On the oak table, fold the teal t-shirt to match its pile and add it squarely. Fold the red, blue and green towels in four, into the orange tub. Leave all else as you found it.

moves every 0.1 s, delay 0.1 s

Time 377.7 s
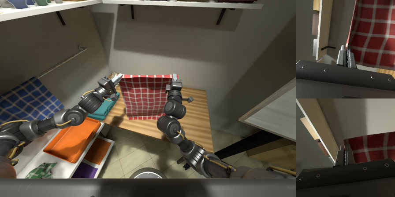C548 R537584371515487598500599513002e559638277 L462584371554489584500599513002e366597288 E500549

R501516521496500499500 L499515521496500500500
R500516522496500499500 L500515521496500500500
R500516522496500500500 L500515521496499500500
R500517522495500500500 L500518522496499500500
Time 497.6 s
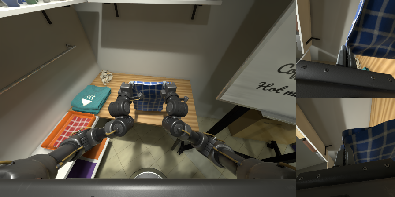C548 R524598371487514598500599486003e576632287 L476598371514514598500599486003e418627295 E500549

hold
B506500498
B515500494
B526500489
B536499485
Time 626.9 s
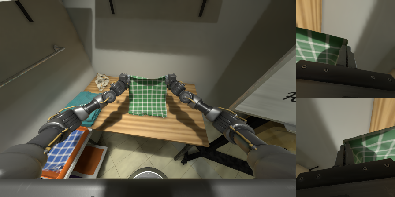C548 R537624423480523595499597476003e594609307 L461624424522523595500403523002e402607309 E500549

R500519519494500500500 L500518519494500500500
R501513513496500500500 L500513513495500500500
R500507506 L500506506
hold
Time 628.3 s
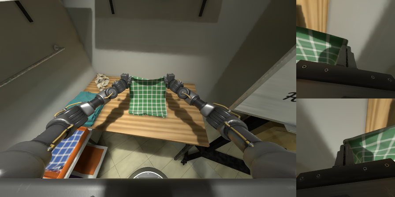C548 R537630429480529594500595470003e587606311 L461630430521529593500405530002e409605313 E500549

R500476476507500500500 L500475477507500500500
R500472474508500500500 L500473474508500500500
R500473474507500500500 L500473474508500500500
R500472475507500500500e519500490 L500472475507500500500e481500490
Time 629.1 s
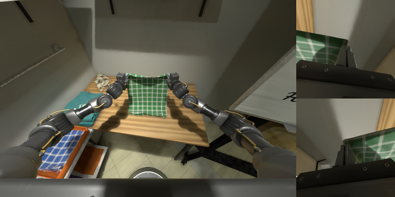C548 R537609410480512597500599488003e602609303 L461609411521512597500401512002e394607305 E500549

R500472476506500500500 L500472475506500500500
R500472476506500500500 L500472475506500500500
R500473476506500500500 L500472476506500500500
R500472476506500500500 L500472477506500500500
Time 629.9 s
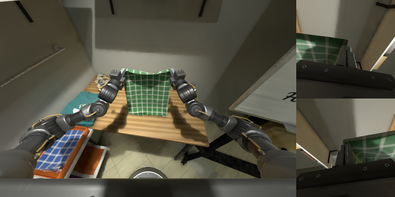C548 R537588391480497598500600503003e608610298 L461588392522497598500400497002e387608300 E500549

R500481485505500500500 L500481485505500500500
R500480485504500500500 L501481485505500500500e502501500
R500481486504500500500 L500481486505500500500
R500485489504500500500 L500484489
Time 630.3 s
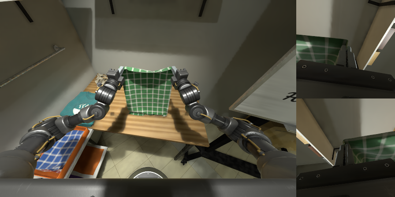C548 R537580385480492598500600509003e608611297 L461580386522491597500400491002e387609299 E500549

R500490492 L500489492502499500500
R500494496 L500494496502499500500
R500498499501500500500
R500500500
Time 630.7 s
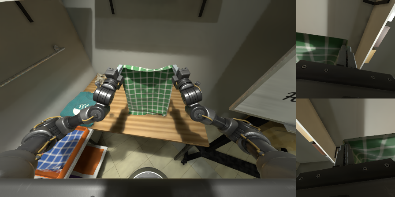C548 R537577382480489597500599512003e607612297 L461577383521488597500401488002e388609299 E500549

hold
hold
hold
hold
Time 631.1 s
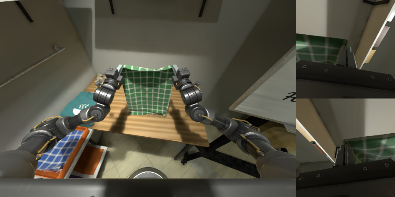C548 R537577382480488597500599512003e607612297 L461577383521488597500401488002e388609299 E500549

hold
hold
hold
hold
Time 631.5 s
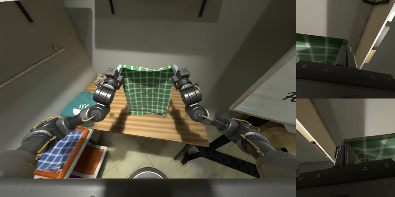C548 R537577382480488597500599512003e607612297 L461577383521488597500401488002e388609299 E500549

hold
R500496500e500497503 L500496500501500500500
R500492500501500500500e500495505 L500493500
R500488501502500500500e500495505 L500490501502500500500
R500486501503500500500e499495505 L500488501503500500500
R500488501 L500489501
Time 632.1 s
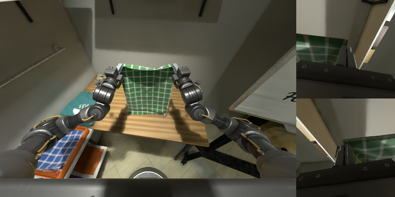C548 R537574383480487597500599513003e607611298 L461574383521487597500401487002e388609300 E500549

R500491500 L500492500
R500495500501500500500 L500495500501500500500
hold
hold
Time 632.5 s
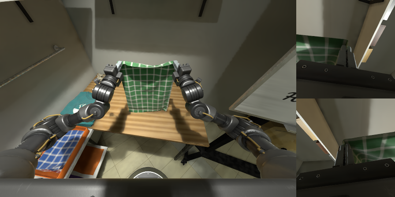C548 R537570383480485597500599515003e607610299 L461571383521485597500401485002e389608301 E500549

hold
hold
hold
hold
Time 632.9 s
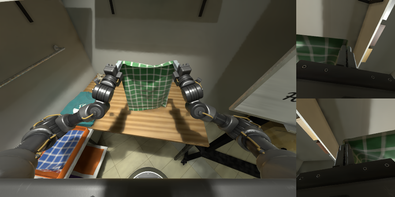C548 R537570383480485597500599516003e607610299 L461571384521485597500401484002e389608301 E500549

hold
hold
hold
hold
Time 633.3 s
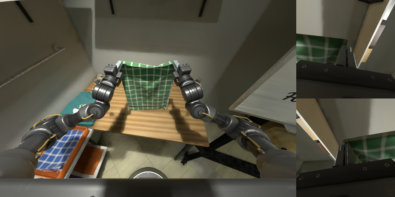C548 R537570383480485597500599516003e607610299 L461571384521485597500401484002e389608301 E500549

hold
hold
R500497497 L500497497501500500500
R500495494502500500500 L500493494502500500500
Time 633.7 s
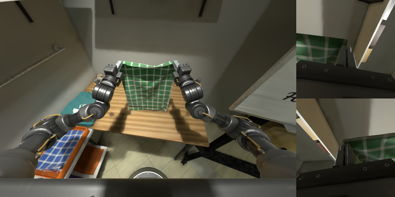C548 R537570383480485597500599516003e607610299 L461571384521485597500401484002e389608301 E500549

R500493489503500500500 L500491489503500500500
R500494485504500500500 L501492485504500500500
R500495482 L500495482504500500500
R500497481503500501500 L500497481504500500500
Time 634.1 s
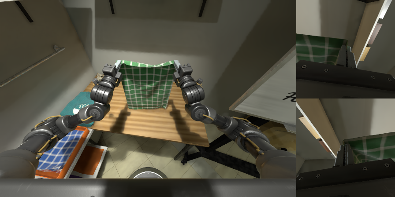C548 R537568379480482596500598519003e606612298 L461568380521482596500402481002e390610300 E500549

R500498481503500500500 L500498481503500500500
R500500482504501500500 L500499482503500500500
R500500481 L500499481503500500500
R500500481503500500500 L500500481503500499500e506512491
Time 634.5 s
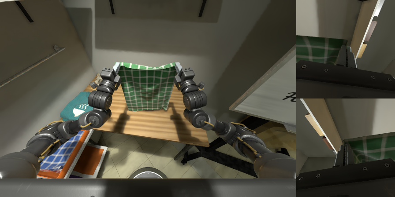C548 R537568372480478595500597523003e604617294 L461568372522478595500403477002e392615296 E500549

R500499481503500500500e496510491 L500499481503500499500
R500500482503500500500 L500500482503500500500
R500500485 L500500486
R500500490 L500500490
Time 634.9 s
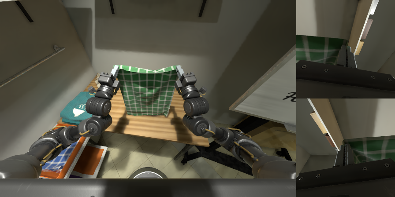C548 R537567364480474595500596526003e601622290 L461567365522474594500404474002e393619292 E500549

R500499495501500500500 L500499494501500500500
hold
hold
hold
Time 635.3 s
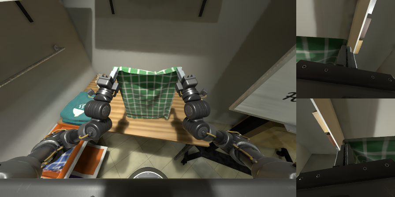C548 R537567361480473594500596527003e600624288 L461567362522473594500404472002e395621291 E500549

L500500500
hold
hold
hold
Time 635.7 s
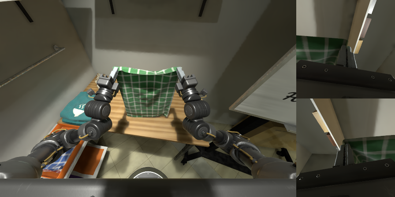C548 R537567362480473594500596527003e600624288 L461567362522473594500404472002e394621290 E500549

hold
R500504503 L500503503
R500507506499500500500 L500507507499500500500
R500510511498500500500 L500511511498500500500
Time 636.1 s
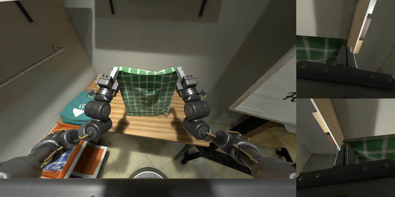C548 R537568362480473594500596527003e601623288 L461568362522473594500404472002e394621290 E500549

R500512515497500500500 L500512515497500500500
R500511519496500500500 L500511519496500500500
R500509522495500500500 L500509522495500500500
R500508523495500500500 L500508523495500500500
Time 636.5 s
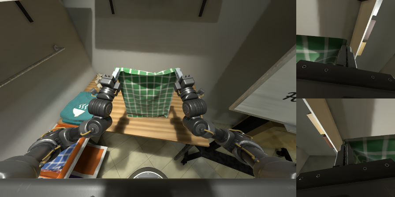C548 R537572368480477595500597524003e603621289 L461572368522477595500403476002e392619292 E500549

R500508523495500500500 L500508523495500500500
R501510522495500500500 L500509522495500500500e493485511
R501511520495500500500 L500511520495500500500e493485510
R500510516495500500500 L499510516495500500500e494489507
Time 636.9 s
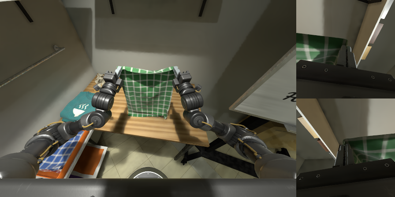C548 R537576377480483597500599517003e605616294 L461576377521483596500402483002e390614296 E500549

R499507511 L500508511e496493504
R500504505498500500500 L500503505498500500500e498496502
L500501501e499498501
Le499500500
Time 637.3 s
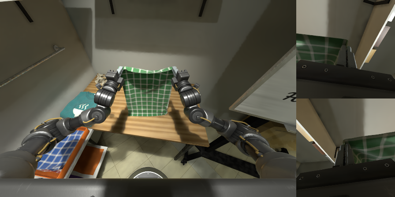C548 R537579382480488597500599512003e607614295 L461579382521488597500401487002e388610298 E500549

hold
hold
hold
hold
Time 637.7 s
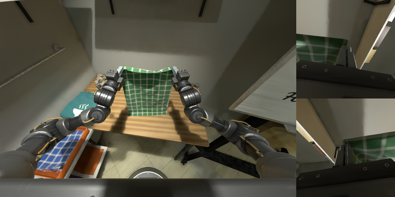C548 R537579382480488597500599512003e607614295 L461579382521488597500401488002e388610298 E500549

hold
hold
hold
hold
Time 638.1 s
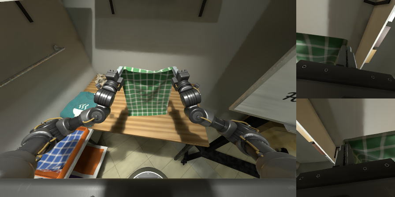C548 R537579382480488597500599512003e607614295 L461579382521488597500401488002e388610298 E500549

hold
hold
hold
hold
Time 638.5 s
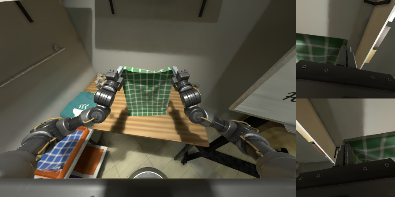C548 R537579382480488597500599512003e607614295 L461579382521488597500401488002e388610298 E500549

R499505505499500500500 L500505505499500500500
R499512512497500500500 L500511511497500500500
R499519519495500500500e505491506 L500519517495500500500
R500523523494500500500 L499523521494500500500
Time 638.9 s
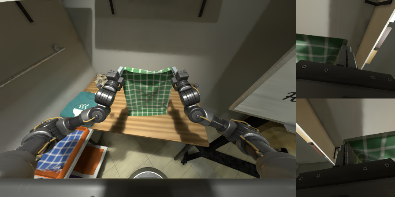C548 R536581384480490597500599510003e607613296 L461581385521489597500401489002e388610299 E500549

R500525525494500500500 L499526524494500500500
R500526525494500500500 L499526524494500500500
R500526525494499500500 L500526524493501501500
R500527526494499500500 L500527525493501501500
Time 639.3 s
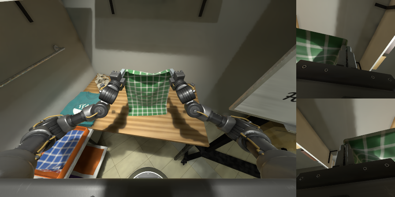C548 R536591394480497598500600503003e607610298 L461591394521497598500400497002e388608300 E500549

R500527526494500500500 L500527526494500500500
R500528526494500500500 L500527526494500500500
R500527526494500500500 L500527526494500500500
R501526526494500500500 L500526526494500500500
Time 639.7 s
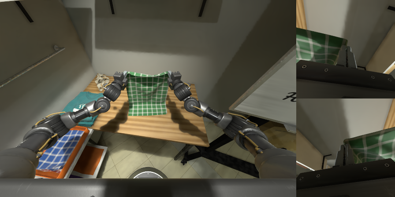C548 R536602405480505598499600495003e604610301 L461602404521505598500400505002e390607303 E500549

R500526526494500500500 L500526525494500500500
R500525527494500500500 L500526525494500500500
R500524527494500500500 L500524526494500500500
R500522527493500499500 L500522526493500500500
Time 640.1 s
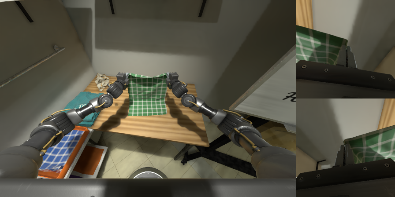C548 R536613416480513597499599487003e599609305 L461613415521513597500401513002e396607306 E500549

R500521527493500499500 L500521527493500500500
R501520527494500500500 L500521527493500500500
R501522526494500500500 L500521526494500500500
R500523524493500500500 L500523523493500500500
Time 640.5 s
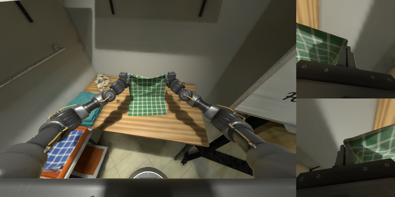C548 R537621427480521596500598478003e592607310 L461621426522521595500402522002e403605311 E500549

R500527517491500500500 L500526516492500500500
R500529509490500500500 L500529508490500500500
R500530500489500500500 L500530499489500501500
R500529495489500500500 L500529493489500500500
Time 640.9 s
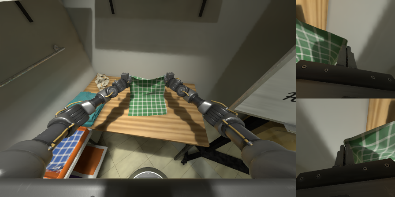C548 R537632434480532593499595467003e583604314 L461632433522532592500405532002e411604315 E500549

R501528491489500500500 L499529489488500500500e500499501
R500528487488500500500 L499528486488500500500
R500526480488500500500 L499525480488500501500
R500524473488500500500 L500524472488500500500
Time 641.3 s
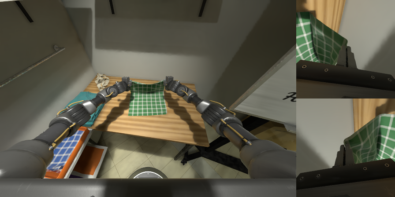C548 R537644431480545587499588453003e582604315 L461643429522546586500412547002e412604315 E500549

R500521467489500500500e517508490 L500521467489500500500
R500519465489500500500e517508489 L500520465489500500500
R500519464490500499500 L500518465490500500500
R500519465490500500500 L500518466490500500500
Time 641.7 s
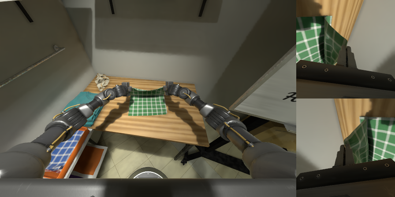C548 R537653419480558579499580440003e587608311 L461653417521558578500420560002e407607311 E500549

R500518465491500500500 L500519465490500500500
R500517466491499500500 L501517465491500500500
R500518466491499500500 L500519465491500500500
R500520467490500500500 L500520467491501500500
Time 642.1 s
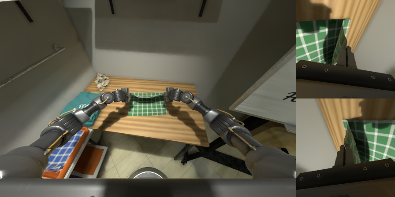C548 R537660405480568571499572431003e592613305 L461660403521568570500428570002e402611305 E500549

R500522469490500500500 L500522470490501500500
R500524471490500500500 L500524471490500500500
R500525473491500500500 L500525474490500500500
R500526475491500500500 L501526474491500500500
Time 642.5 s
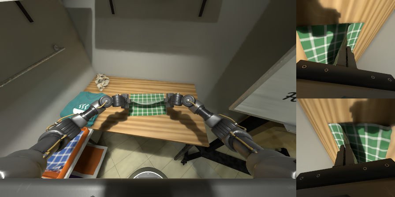C548 R537669392480577561499562422003e594617300 L461668390521576561501438578002e400615301 E500549

R500526477491500500500 L501526477491500500500
R500526479490500500500 L500526479490500500500
R499525482490500500500 L500525482490500500500
R499524485491500500500 L500523485491500500500
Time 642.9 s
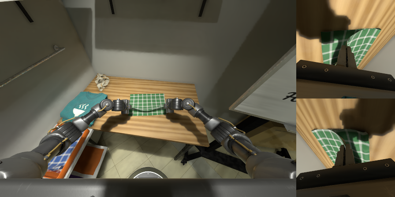C548 R536679383480584551499552414003e593620298 L461679381521584551501448586002e401618299 E500549

R500520488493500500500 L500520489493500500500
R500514492495500500500 L500514492495500500500
R500506496 L500507495
hold
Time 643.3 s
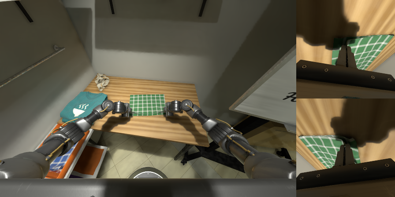C548 R536687378480588542499543410003e590621297 L461687376521588542501457590002e404619298 E500549

hold
R500500500
hold
R500500500500500500505 L500500500500500500510
R500500499 L500500500500500500505
R500500498500500500511 L500500499500500500511
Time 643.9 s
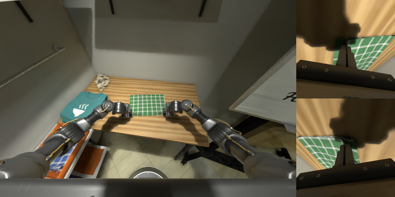C548 R536688378480589542499542409003e590621297 L461688376521588541501457590002e404620298 E500549

R500500497 L500500498
R500500496500500500508 L500499495500500500510
R500499493 L500499493
R500499488500500500504 L500499488500500500504
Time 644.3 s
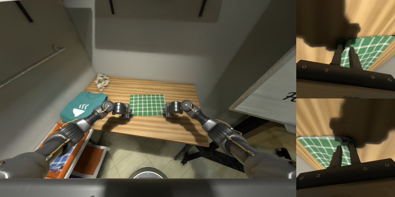C548 R536688377480589542499542409022e590621297 L461688375521588541501457590021e403620298 E500549

R500499481 L500499481
R500495476500500500503 L500495476500500500503
R501488477 L500489476
R500483483 L500483484499498499500
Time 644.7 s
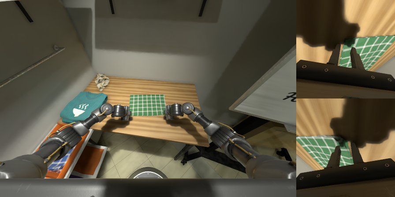C548 R536687370480589542499542409029e594623292 L461687368521589541501457590028e400622293 E500549

R500481492499502498500 L501481493498494497500
R499483500497504497495 L502482504498490494495
R497487506497506496500 L502488513497487492500
R495493509497506496492 L503493521497485491492
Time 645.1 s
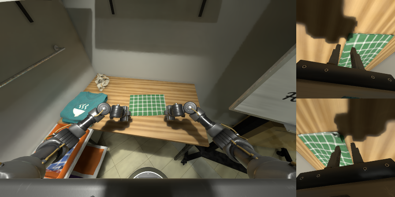C548 R536680366482589541498541409029e594624292 L461680365522588542492459591028e398622292 E500549

R493495512497506495500 L504495527497485491500
R493496514497507495496 L505495530497485491497
R493497514497507495500 L505496532497484491500
R493498514497507495497 L505498532497484491497
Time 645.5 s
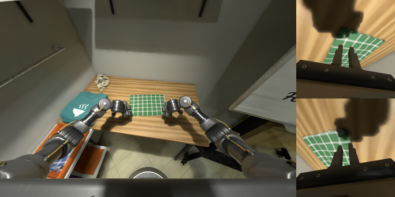C548 R534677370491592539492538408017e586621299 L462677374524587542469465589017e404622296 E500549

R493499514497507495500 L504498530497484491500
R493500512497506495497 L505499528497484491497
R494500511497506495500 L505500526497484490500
R495502510497507496500 L504501524497484491500
